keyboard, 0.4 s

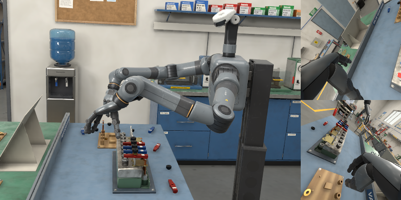R -188 540 1902, -6 100 1, -17 -1 -98, 19, tips 17 29 123, 25 65 125, 6 65 125, -13 40 67. L -155 450 1316, -7 99 -15, 92 1 -38, 96, tips 17 13 122, 29 -106 123, 6 -107 125, -18 -107 121. Base. Camera 719, 1 23 97, 100 -5 0

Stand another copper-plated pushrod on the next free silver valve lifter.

R> a42 f20 w68 i1 e11 j1
